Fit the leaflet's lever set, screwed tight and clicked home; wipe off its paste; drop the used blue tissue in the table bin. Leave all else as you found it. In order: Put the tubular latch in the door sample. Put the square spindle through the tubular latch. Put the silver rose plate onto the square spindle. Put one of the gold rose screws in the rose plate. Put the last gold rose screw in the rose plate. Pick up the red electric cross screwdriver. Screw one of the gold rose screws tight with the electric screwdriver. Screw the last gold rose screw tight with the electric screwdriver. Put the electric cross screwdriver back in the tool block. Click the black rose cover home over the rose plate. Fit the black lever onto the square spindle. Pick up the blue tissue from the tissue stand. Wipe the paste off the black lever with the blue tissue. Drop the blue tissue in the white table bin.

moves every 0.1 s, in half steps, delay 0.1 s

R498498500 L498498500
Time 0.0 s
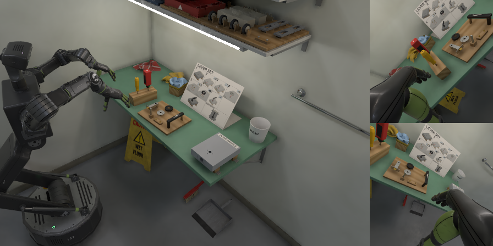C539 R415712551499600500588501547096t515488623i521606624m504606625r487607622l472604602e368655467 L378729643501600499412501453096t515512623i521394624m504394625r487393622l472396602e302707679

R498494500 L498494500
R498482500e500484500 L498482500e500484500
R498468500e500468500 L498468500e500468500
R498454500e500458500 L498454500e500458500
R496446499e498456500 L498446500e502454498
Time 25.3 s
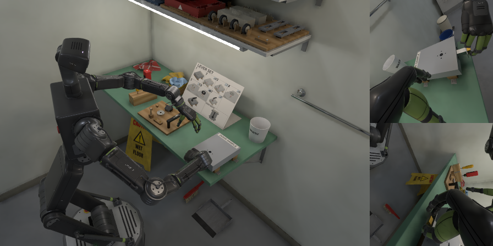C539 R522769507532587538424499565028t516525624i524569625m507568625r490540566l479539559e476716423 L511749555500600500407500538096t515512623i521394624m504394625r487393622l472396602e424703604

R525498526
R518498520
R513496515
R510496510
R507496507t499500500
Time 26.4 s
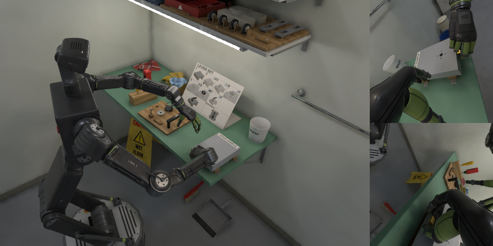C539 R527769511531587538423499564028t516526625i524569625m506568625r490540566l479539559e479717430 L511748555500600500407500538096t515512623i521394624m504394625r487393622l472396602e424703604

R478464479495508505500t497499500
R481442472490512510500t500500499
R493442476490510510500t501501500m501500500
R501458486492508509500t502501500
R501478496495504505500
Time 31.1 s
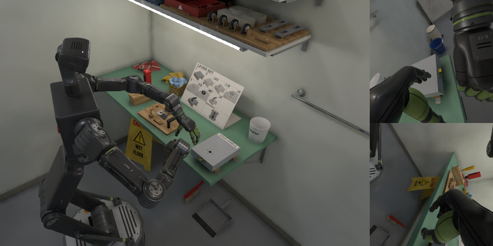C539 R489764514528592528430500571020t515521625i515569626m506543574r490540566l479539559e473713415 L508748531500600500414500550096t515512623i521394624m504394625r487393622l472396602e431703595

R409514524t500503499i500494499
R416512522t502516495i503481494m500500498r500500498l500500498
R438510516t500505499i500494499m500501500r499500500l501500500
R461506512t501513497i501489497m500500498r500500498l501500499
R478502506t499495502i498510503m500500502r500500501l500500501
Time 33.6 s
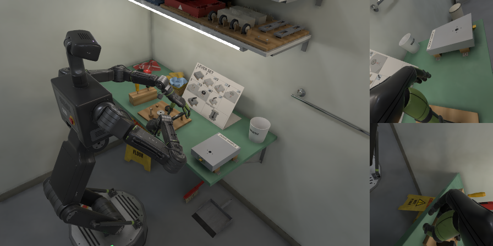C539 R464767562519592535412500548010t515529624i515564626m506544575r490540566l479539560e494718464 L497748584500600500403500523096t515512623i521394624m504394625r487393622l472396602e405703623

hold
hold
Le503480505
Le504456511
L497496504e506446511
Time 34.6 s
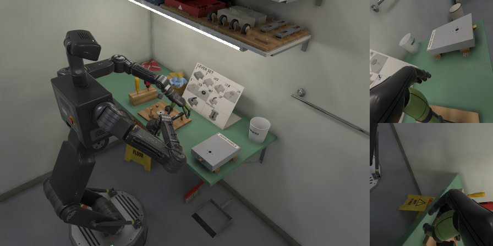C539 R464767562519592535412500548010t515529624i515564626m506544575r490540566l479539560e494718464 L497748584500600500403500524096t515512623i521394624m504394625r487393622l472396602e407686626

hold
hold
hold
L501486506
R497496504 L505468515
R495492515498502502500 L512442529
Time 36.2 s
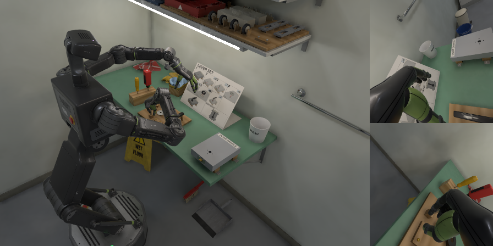C539 R455752602505600508425499567010t515529624i515564626m506544575r490540566l479539560e490716516 L506714603500600499403500523096t515512623i521394624m504394625r487393622l472396602e409671623

R485494583488514510500
R492512549493508507500
R497524516
R500520498 L499496496
hold
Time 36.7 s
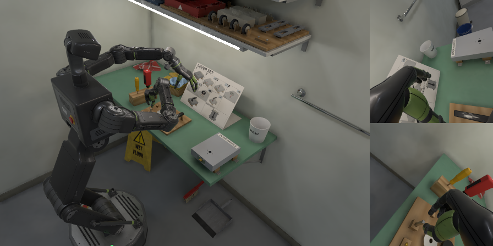C539 R452754616499600498430500572010t515529624i515564626m506544575r490540566l479539560e483715528 L506714604500600499403500523096t515512623i521394624m504394625r487393622l472396602e408671623

hold
hold
R498506500500498498500
R500514502502494498500
R500522502502494500500
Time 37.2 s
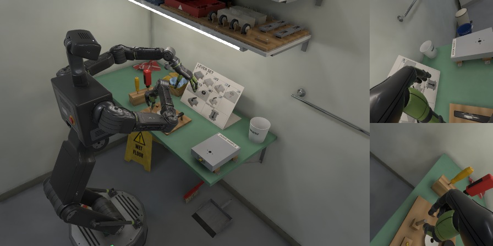C539 R452756616500600499430501571010t515529624i515564626m506544575r490540566l479539560e483716528 L506714604500600499403500523096t515512623i521394624m504394625r487393622l472396602e409671623

R500528500500496500500
R498526498
R498518498
R498508498
hold
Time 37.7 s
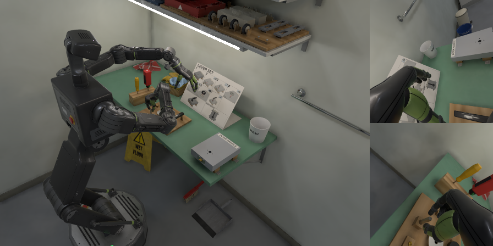C539 R452762616500600500428500569010t515529624i515564626m506544575r490540566l479539560e481718528 L506714603500600499403500523096t515512623i521394624m504394625r487393622l472396602e409671623

hold
hold
Rt500505500i500495500
hold
Ri501494500
Rt500504500i501494500
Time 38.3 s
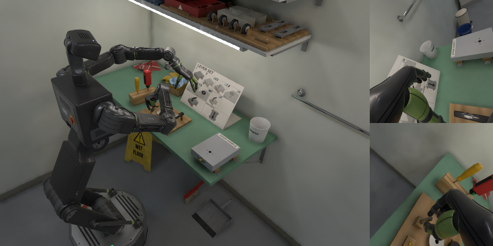C539 R452762616500600500428500569003t515533624i516559626m506544575r490540566l479539560e481718528 L506714603500600499403500523096t515512623i521394624m504394625r487393622l472396602e409671623

Ri501494500
Rt500504500i501494499
Rt500502500i500496499
Rt501508498i501492497m500500498r500500499l500500499
Rt502513495i502487495m500500497r500500497l501500497
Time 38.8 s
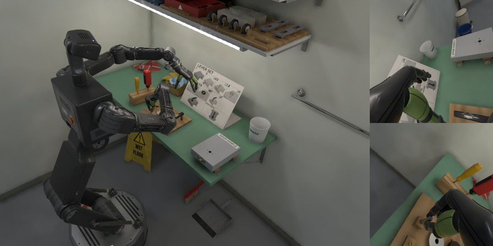C539 R452762616500600500428500569000t515535625i516554626m506544574r490540566l479539559e481718528 L506714603500600499403500523096t515512623i521394624m504394625r487393622l472396602e409671623

Rt502515494i503486494m500500497
Rt502515495i503485495m500500497r500500497l501501497
Rm500500497r500500497l501500497
Ri501485494m500500497l500500498
Rm500500497r500500497l500500498
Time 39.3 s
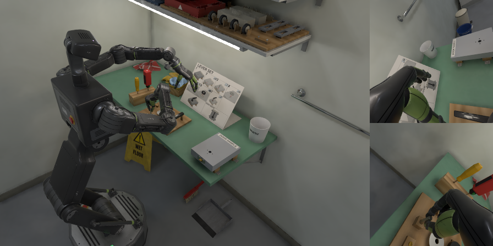C539 R452762616500600500428500569000t515536624i518553626m506544569r490540561l479539555e481718528 L506714603500600499403500523096t515512623i521394624m504394625r487393622l472396602e409671623

hold
Rm500500497r500501497l500501498
hold
Rm500500497l500501498
Rr500501499
hold
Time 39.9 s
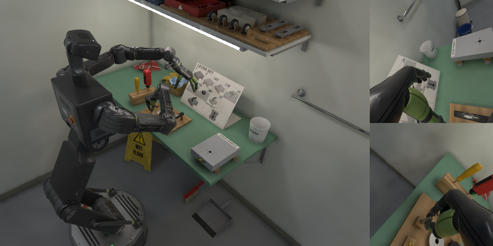C539 R452762616500600500428500569000t515536624i516553626m506544564r490541557l478541551e481718528 L506714603500600499403500523096t515512623i521394624m504394625r487393622l472396602e409671623

Rt503515495m500501498r499501499l500501499
hold
R498496498
R498486498i503486495r500502499
R498472498
R498460498
R499452496
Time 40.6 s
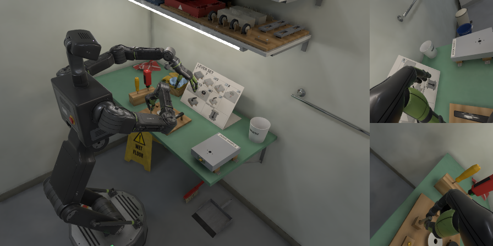C539 R452759616500600500428500569000t515536624i519553626m506545562r490543556l478542551e482716528 L506714603500600499403500523096t515512623i521394624m504394625r487393622l472396602e409671623

R495442483
R497434465500502500500
R516450440500504500500e540486453
R541474419498506502500e548494426
R556488407498508502500t504515495i500485494
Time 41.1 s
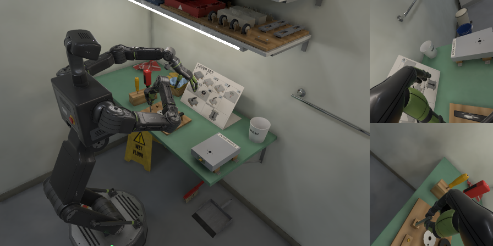C539 R455745607500600500429500571000t515536624i519553626m506545562r490543556l478542551e491712518 L506714604500600499403500523096t515512623i521394624m504394625r487393622l472396602e409672623

R558492404498508502500
R560492406498506502500
R563492411496506501500
R566494415
R570496418498504500500
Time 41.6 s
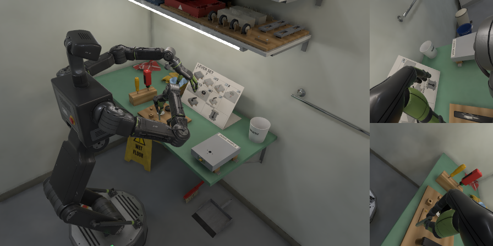C539 R472743582499600498434501575000t516536624i517553626m506545562r490543556l478542550e499712493 L506714603500600499403500523096t515512623i521394624m504394625r487393622l472396602e409671623

R575494423
R578494426498502500500 L496500497
R580496428 L498506489
R581498431 L499516475502502500500
R583496433e500480451 L499532453502504500500
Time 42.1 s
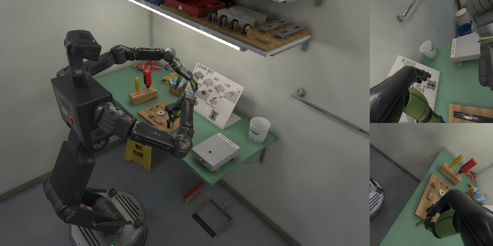C539 R493743562499600498436501577000t516536624i517553626m506545562r490543556l478542551e500709473 L507715602500600500403500523096t515512623i521394624m504394625r487393622l472396602e409672623

R583496433e500478459 L501546435500506500500
R583494433e500478467 L503554423500508500500
R583494433 L504556421500506500500
R583496433 L504558419500506500500
R583496433 L504556419500508498500
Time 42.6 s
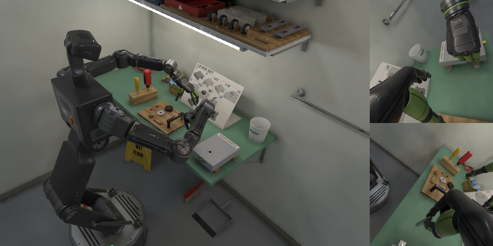C539 R517742544499600498436501577000t516536624i517553626m506545562r490543556l478542550e500703464 L508729583500600500404500529096t515512623i521394624m504394625r487393622l472396602e415678617

R583494433 L502556419500508498500
R581496435 L502556421500506500500e527546459
R573502441 L503554423500506500500e528542455
R561508449 L504550429500506498500
R535518470 L501538447500504498500
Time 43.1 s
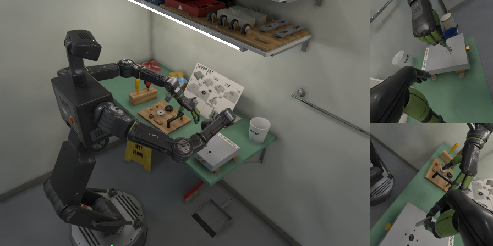C539 R539743527499600498436501577000t516536624i517553626m506545562r490543556l478542550e501701465 L510744561500600500407500536096t515512623i521394624m504394625r487393622l472396602e422688607

R510520490 L499522465500502500500e509524473
R496516501 L497508485500502500500e506520483
hold
R496498501 L496498501
hold
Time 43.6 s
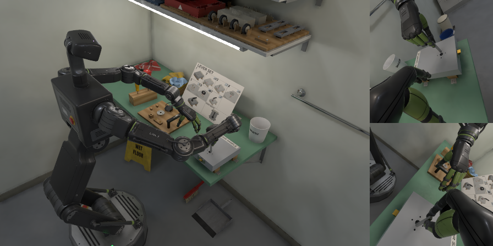C539 R542746524499600498436501576000t516536624i517553626m506545562r490543556l478542550e501701466 L511749555500600500407500537096t515512623i521394624m504394625r487393622l472396602e423691604

hold
hold
R496496501
hold
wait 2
R496500501507498506500
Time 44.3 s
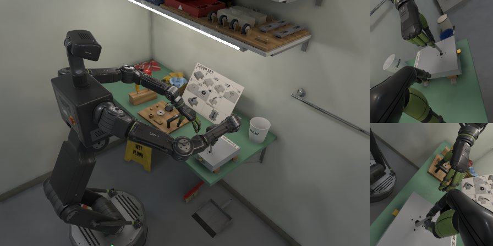C539 R542746524499600498436501577000t516536624i517553626m506545562r490543556l478542550e501701466 L511749554500600500407500537096t515512623i521394624m504394625r487393622l472396602e423691604

R498504502514496511500
R498512500510498510500
R496518499505500505500
R496516501
R496512501
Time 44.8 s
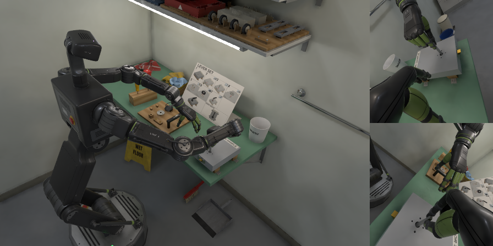C539 R542750525493600505435492575000t516536624i517553626m506545562r490543556l478542550e501704468 L511749555500600500407500537096t515512623i521394624m504394625r487393622l472396602e423691604

R496508499
R496506499
R496502499
hold
hold
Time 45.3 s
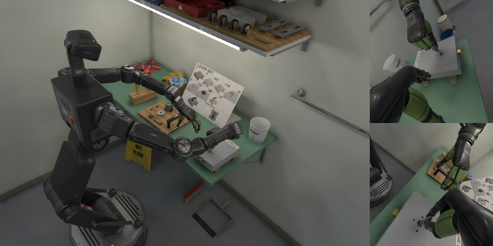C539 R542752525493600505435492575000t516536624i517553626m506545562r490543556l478542550e501704468 L511749555500600500407500537096t515512623i521394624m504394625r487393622l472396602e423691604

R496504501
R496510501
R496516499
R496518499t501515495i502486494
R496516501
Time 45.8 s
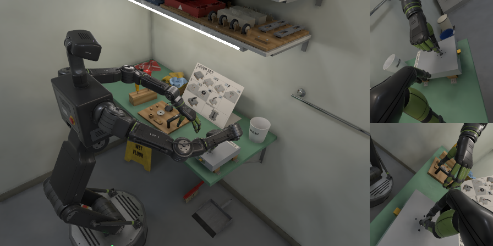C539 R542756524493600505435492575000t516536624i516553626m506545562r490543556l478542550e500706469 L511749555500600500407500537096t515512623i521394624m504394625r487393622l472396602e423691604

R496512501
hold
hold
hold
Lm500501500
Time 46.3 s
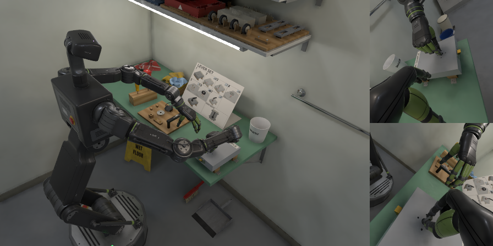C539 R542758525493600505435492575000t515536624i516554626m506545562r490543556l478542550e500706469 L511749554500600500407500537096t515512623i521394624m504394625r487393622l472396602e423691604

Li498500500m500515500r500508501l500501501
Li496500500m500547485r500538496l502520507
Li495500500m501554465r502562471l505552498
Lm502540454r502552451l507562471
Li498500500m502516466r503524452l505539452
Lr501504474l502512465
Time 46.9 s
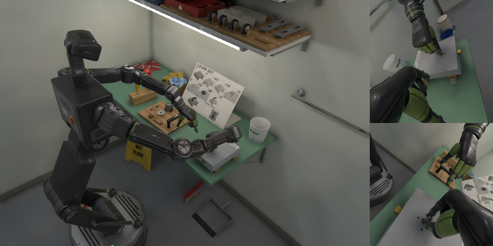C539 R542758525493600505435492575000t515536624i516554626m506545562r490543556l478542550e500706469 L511749554500600500407500537072t515512623i516396624m505454584r490459583l478459587e423691604

Ll500499484
Lm500500498r500500498
Rt501508498i501493498 L493498507t500489501i500511501m500500499r500500499l500499497
Rt501500500i500499500 L483496521i500511502
Rt500498500i500502500 L468494545500502500500t500486501i500514501
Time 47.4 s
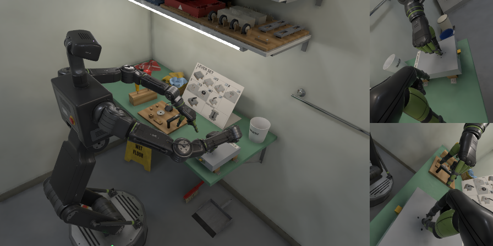C539 R542758524493600505435492575000t515536624i516555626m506545562r490543556l478542550e500706469 L510749555500600500407500537062t515506624i515402625m506456574r490460566l478461560e422691606

Rt500496500i500503499 L453494572500504500500t500496501i500505501
R496490501t500490500i499512499m500500502r500499502l500499501 L443494588498506500500t501481501i501519500m500500498r500500498l501500498e444502574
R496480501t500478500i499525499m500499507r500496504l501498505 L438494594498506500500t500497500i500502500m500501500r500499500l501500500e438500573
R496464499t500477500i499526500m500499505r500499505l500499504 L438494594500508500500t500501499i500499499m500500501r500500501e435498566
R496450497t500485500m500499507r500499503l501498504 L438498594500508502500t499505499i499494499m500500501r500500501e435502558
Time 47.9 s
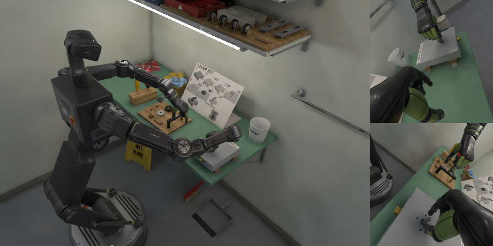C539 R542756525493600505435492575024t515519625i515573625m506544567r490541559l478540554e500705468 L497748576501600500409501541039t516491625i516416626m506457574r490460565l479461559e406691625

R498448498m500500506r500501504l501499504 L440502594498506502500e430506553
R496458499l501499504 L440508594498506500500e432512545
R496472501r500500503 L442512594500506500500e435510538
R496486501m500500501r500500502 L442518594500506502500
L442522592498506502500
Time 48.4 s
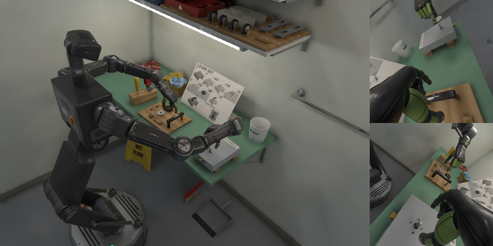C539 R542746525493600505435492575040t515509625i515585625m506544574r490541564l479539559e501702467 L481750602501600500412501547044t515494625i515413625m506456574r490460566l479461560e387693637

Rr500499501 L443524590498506500500
Rr500499501 L448532583500506500500
L457544571500506500500
R498498500 L470550547e484520501
L485546522
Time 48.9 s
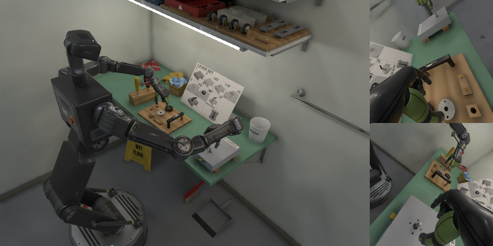C539 R542745525493600505435492575040t515509625i515585625m506544574r490540566l479539559e501702467 L468760623500600499414501551044t515494625i515413625m506456574r490460566l479461560e374700641

L497530504
L498512498
hold
hold
hold
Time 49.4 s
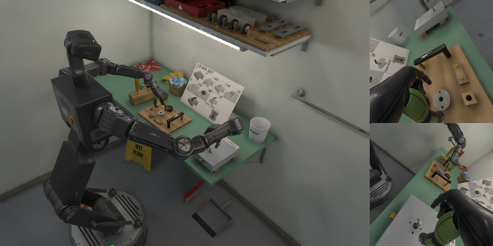C539 R542746525493600505435492575040t515509625i515585625m506544574r490540566l479539559e501702468 L467766625500600499414501551044t515494625i515413625m506456574r490460566l479461560e374701640

hold
L498498502
hold
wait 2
L496510499
L496520499502498500500
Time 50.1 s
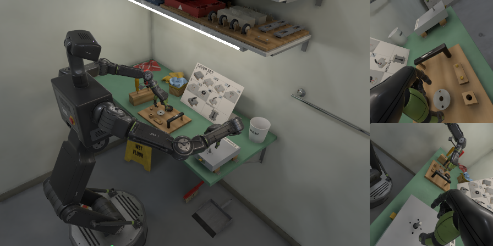C539 R542746525493600505435492575040t515509625i515585625m506544574r490540566l479539559e501702468 L468766625500600499414501551044t515494625i515413625m506456574r490460566l479461560e375702640

L496530499
L498534500500498498500
L498530500500498498500
L498520500
L496512499
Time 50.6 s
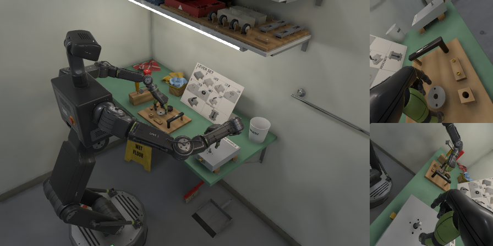C539 R542746525493600505435492575040t515509625i515585625m506544574r490540566l479539559e501702468 L467774625501600500413501550044t515494625i515413625m506456574r490460566l479461560e375706638

hold
hold
hold
Lt500489500i500511500
Lt500496500i500505500l500500499
Lt500497500i500503500
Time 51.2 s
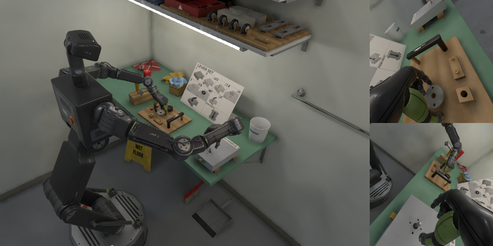C539 R542746525493600505435492575040t515509625i515585625m506544574r490540566l479539559e501702468 L467775625501600500413501550036t515489625i515419625m506456574r490460566l479461560e375706638

Lt500497500i500504500
Lt500497500
Lt500497500
Lt501500500i500501500
Lt501496499i501505499m500500499r500500499
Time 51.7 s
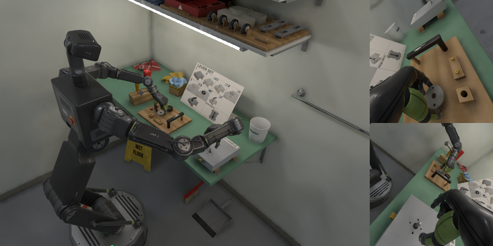C539 R542746525493600505435492575040t515509625i515585625m506544574r490540566l479539559e501702468 L467775625501600500413501550032t515486625i515422625m506456574r490460566l479461559e375706638

Lt501491499i501509499m500500497r500500497l500500498
Lt500488499i501511499
Lt500489499m500500497r500500497l501500497
Lt500488498i501512498m500500497r500500497
Lm500500497r500500497l501499498
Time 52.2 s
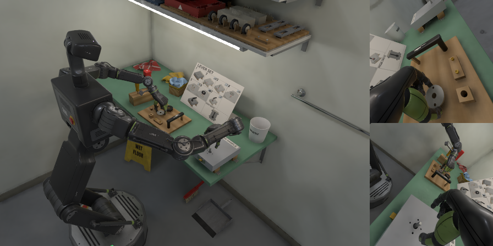C539 R542746525493600505435492575040t515509625i515585625m506544574r490540566l479539559e501702468 L467775625501600500413501550030t515485624i515424625m506456571r490460563l479461556e375706638

Lt500491499i501510499m500500497r500500497l500500498
Lt500492499i501508499m500500497r500500497l500500498
R493496507500504500500 L498492500m500500497l500500498
R488492518498514498500e498496487 L498484500t500493499i500507499m500500497r500499498l500499498
R485492523496522497500 L498470500t500493500m500499498l500499499
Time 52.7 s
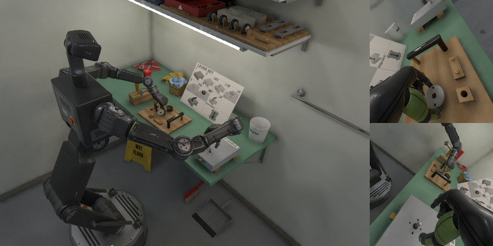C539 R541745526493600505437492577040t515509625i515585625m506544574r490540566l479539559e501702466 L467774625501600500413501550030t515485624i515424625m506456566r491460559l479460553e375706639

R483490525496524497500 L496454499i501507499m500499500r499498500
R485492522498518498500 L499438496
L506424489e511464508
L524428474t500493499i500506499l500500501e528464502
L544442454e549472492
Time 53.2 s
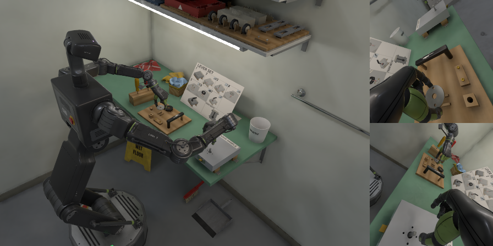C539 R539744530496600503448495586040t515509625i515585625m506544574r490540566l479539559e500702463 L469760624501600500413501550031t515486625i515424625m506455565r490458558l479459552e376698641

L555458440m500501501e563480482
L557466438t501492499i501507499
L549472449500500500500t501491499i502508499m500500499l501500499
L532480464i501509499r500499499
L516488483t500491499m500499498r500499498l500499499
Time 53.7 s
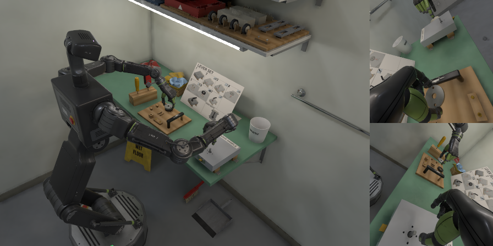C539 R539744530496600504448495585040t515509625i515585625m506544574r490540566l479539559e500702462 L484750609500600500413500550030t515485624i515424625m506456565r490458558l479459553e390694636

L503494495l500499499
R496496501500502500500
hold
R496498499
Lt500493499i501508499
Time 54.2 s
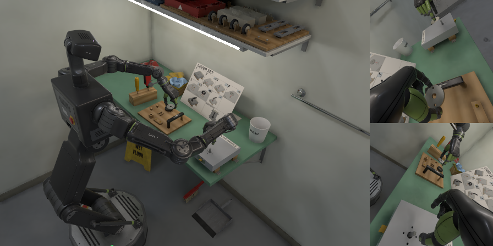C539 R539744531496600504449495586040t515509625i515585625m506544574r490540566l479539559e500702462 L485749608500600500413501550030t515485624i515424625m506455564r490457557l478458552e391694635

B500498500
Li501507499m500500501r500500501 B498492500
Lt500492499i501508499 B497482500
Lt500491499i501509499 B495472499
Lt500490499m500500499r500500499 B494464499
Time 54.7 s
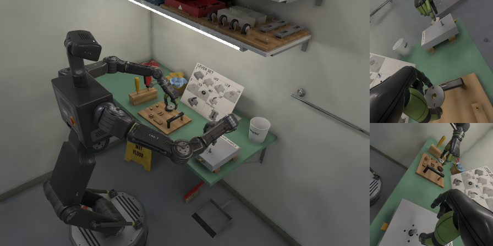C539 R541744527496600503449495586040t515509625i515585625m506544574r490540566l479539559e503702456 L487750605501600499413501550031t515485624i515424625m506455564r490457558l478458552e395694629

B492457499
Lt501491499 B491451499
L498498498 B490446498
Lt501492499i501508499 B490443498
B490442499
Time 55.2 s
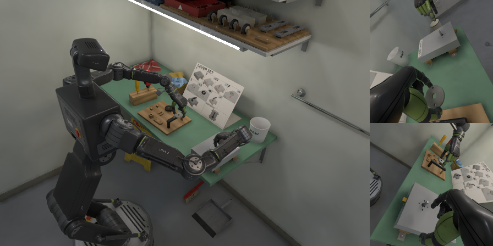C539 R555744503496600504450495586040t515509625i515585625m506544574r490540566l479539559e517702432 L501750581501600500414501550031t515485624i515424625m506455563r490457557l478458551e410694606

B489442499
Lm500500501 B489444498
B490447498
B492451499
B493457499
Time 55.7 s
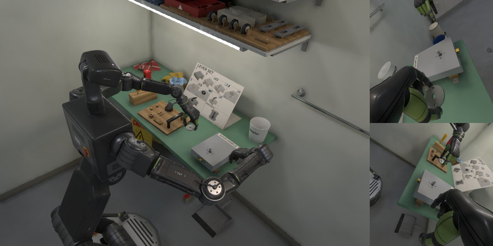C539 R571744475496600504450494586040t515509625i515585625m506544574r490540566l479539559e532702406 L518750553500600500414500551031t515485624i515424625m506455564r490457557l478458551e425694580

B494464499
B495473499
B496482500
B498491500
hold
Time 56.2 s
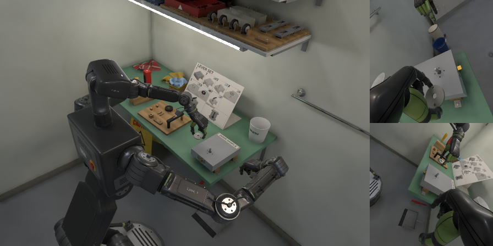C539 R579744462496600504450494587040t515509625i515585625m506544574r490540566l479539559e539702394 L526750540500600500414500551031t515485624i515424625m506455564r490457557l478458551e432694569

hold
hold
hold
hold
hold
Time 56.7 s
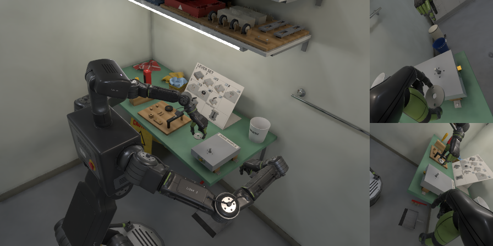C539 R579744462496600504450495587040t515509625i515585625m506544574r490540566l479539559e539702394 L526750540500600500414501551031t515485624i515424625m506455564r490457557l478458551e432694569

hold
hold
R491500513500504500500 L506494491500502500500
R486506528498510498500 L519488477
R479516551496518497500 L535480456500506500500
